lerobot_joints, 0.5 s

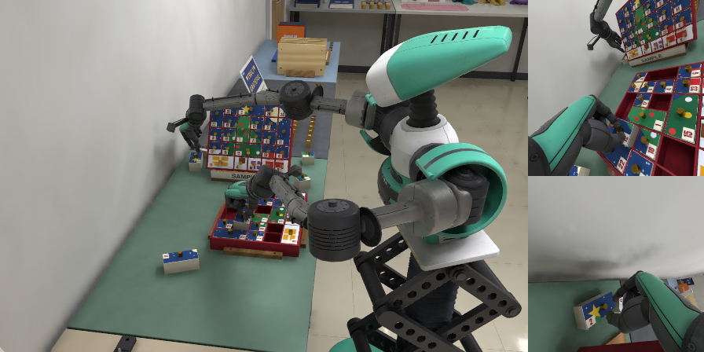R joints 104 40 -120 29 77 -65 50, 634 -601 73, -24 -16 -96, 55 -83 0, 9, tips 15 30 124, 15 64 126, 6 44 74, -10 40 66, -21 39 60. L joints 101 25 -101 106 57 -38 43, 485 -123 83, 10 -17 -98, -56 80 -20, 1, tips 16 -35 125, 16 -58 126, 6 -44 68, -10 -41 60, -21 -41 54. Torso joints 199. Base. Camera 533 1078 826, -8 -88 -46, -100 9 0
{"right_j1.pos": 103.8, "right_j2.pos": 39.6, "right_j3.pos": -120.3, "right_j4.pos": 29.0, "right_j5.pos": 76.8, "right_j6.pos": -65.1, "right_j7.pos": 49.6, "right_grip.pos": 10, "right_thumb_x.pos": 14.8, "right_thumb_y.pos": 29.6, "right_thumb_z.pos": 124.2, "right_index_x.pos": 15.2, "right_index_y.pos": 64.3, "right_index_z.pos": 125.5, "right_middle_x.pos": 5.8, "right_middle_y.pos": 43.7, "right_middle_z.pos": 74.3, "right_ring_x.pos": -10.0, "right_ring_y.pos": 39.8, "right_ring_z.pos": 65.9, "right_little_x.pos": -21.5, "right_little_y.pos": 39.4, "right_little_z.pos": 59.9, "left_j1.pos": 101.2, "left_j2.pos": 24.7, "left_j3.pos": -100.6, "left_j4.pos": 105.6, "left_j5.pos": 57.4, "left_j6.pos": -38.5, "left_j7.pos": 43.3, "left_grip.pos": 1, "left_thumb_x.pos": 15.7, "left_thumb_y.pos": -34.8, "left_thumb_z.pos": 124.7, "left_index_x.pos": 16.1, "left_index_y.pos": -57.7, "left_index_z.pos": 125.8, "left_middle_x.pos": 6.4, "left_middle_y.pos": -43.7, "left_middle_z.pos": 68.2, "left_ring_x.pos": -10.1, "left_ring_y.pos": -41.0, "left_ring_z.pos": 60.2, "left_little_x.pos": -21.4, "left_little_y.pos": -40.5, "left_little_z.pos": 54.4, "t1.pos": 199.4, "forward.pos": 0.0, "left.pos": 0.0, "turn_left.pos": 0.0}

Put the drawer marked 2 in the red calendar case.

{"right_j1.pos": 102.1, "right_j2.pos": 38.8, "right_j3.pos": -119.7, "right_j4.pos": 27.3, "right_j5.pos": 77.0, "right_j6.pos": -64.0, "right_j7.pos": 49.4, "right_grip.pos": 10, "right_thumb_x.pos": 14.8, "right_thumb_y.pos": 29.8, "right_thumb_z.pos": 124.2, "right_index_x.pos": 14.9, "right_index_y.pos": 64.2, "right_index_z.pos": 125.7, "right_middle_x.pos": 6.2, "right_middle_y.pos": 43.3, "right_middle_z.pos": 73.9, "right_ring_x.pos": -10.1, "right_ring_y.pos": 39.9, "right_ring_z.pos": 65.1, "right_little_x.pos": -21.3, "right_little_y.pos": 39.4, "right_little_z.pos": 60.0, "left_j1.pos": 101.8, "left_j2.pos": 21.1, "left_j3.pos": -101.6, "left_j4.pos": 101.2, "left_j5.pos": 63.4, "left_j6.pos": -40.4, "left_j7.pos": 39.3, "left_grip.pos": 1, "left_thumb_x.pos": 16.9, "left_thumb_y.pos": -41.0, "left_thumb_z.pos": 122.4, "left_index_x.pos": 17.0, "left_index_y.pos": -52.4, "left_index_z.pos": 124.5, "left_middle_x.pos": 6.4, "left_middle_y.pos": -43.6, "left_middle_z.pos": 68.8, "left_ring_x.pos": -10.2, "left_ring_y.pos": -41.1, "left_ring_z.pos": 59.8, "left_little_x.pos": -20.7, "left_little_y.pos": -40.0, "left_little_z.pos": 55.2, "t1.pos": 199.3, "forward.pos": 0.1, "left.pos": 0.1, "turn_left.pos": 0.0}
